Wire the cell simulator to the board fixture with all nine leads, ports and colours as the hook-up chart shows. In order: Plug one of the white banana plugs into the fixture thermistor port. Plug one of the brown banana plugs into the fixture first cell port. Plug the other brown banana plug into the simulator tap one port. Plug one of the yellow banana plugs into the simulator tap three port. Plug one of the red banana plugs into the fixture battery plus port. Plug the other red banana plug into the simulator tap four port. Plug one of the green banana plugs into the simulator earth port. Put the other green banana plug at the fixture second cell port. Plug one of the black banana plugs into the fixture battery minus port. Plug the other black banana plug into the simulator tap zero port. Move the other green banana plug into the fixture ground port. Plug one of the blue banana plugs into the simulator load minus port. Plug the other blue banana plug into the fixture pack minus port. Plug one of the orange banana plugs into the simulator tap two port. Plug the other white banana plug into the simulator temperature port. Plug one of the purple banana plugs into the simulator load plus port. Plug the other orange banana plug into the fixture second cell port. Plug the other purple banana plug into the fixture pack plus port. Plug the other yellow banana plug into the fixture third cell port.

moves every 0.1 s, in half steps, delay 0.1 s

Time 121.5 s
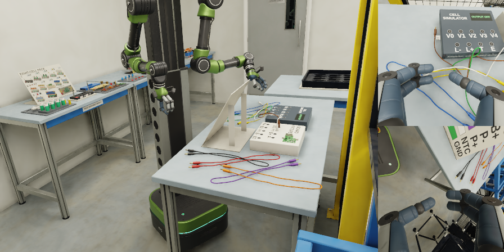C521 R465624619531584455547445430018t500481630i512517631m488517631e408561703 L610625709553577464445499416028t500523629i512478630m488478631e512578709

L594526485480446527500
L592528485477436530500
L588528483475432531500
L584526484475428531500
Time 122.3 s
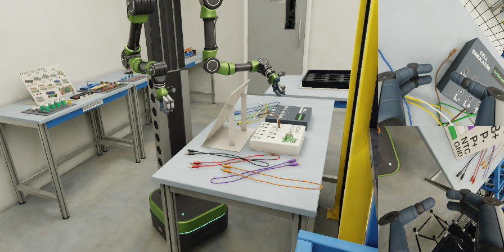C521 R465624619531584455547445430018t500481630i512517631m488517631e408561703 L640635704544587479517468407030t500524629i512477630m488477631e528581717

L582532481475430531500
L585534480475432530500
L583534480478438526500
L577534478482448521500
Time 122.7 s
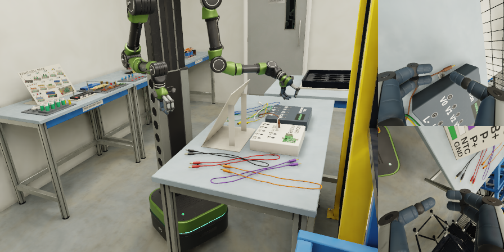C521 R465624619531584455547445430018t500481630i512517631m488517631e408561703 L654641701535592482559463428030t500524629i512477630m488477631e540580718

L561532476489464515500
L544528477493478508500
L524518485
L509508492
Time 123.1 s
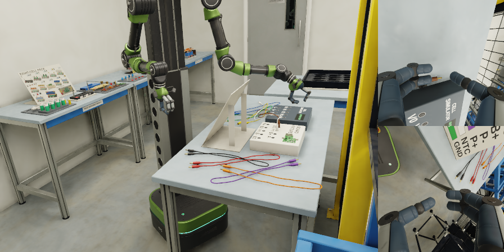C521 R465624619530584455547445430018t500481630i512517631m488517631e408561703 L666647697529594482579466449030t500524629i512477630m488477631e552578717

hold
L498498499500500500500
hold
hold
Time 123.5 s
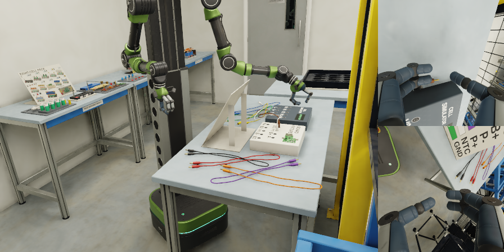C521 R465624619530584455547445430018t500481630i512517631m488517631e408561703 L667648696529594482580466450030t500524629i512477630m488477631e554578717

L495502484
L489508469500498500500
L486512459
L486512459
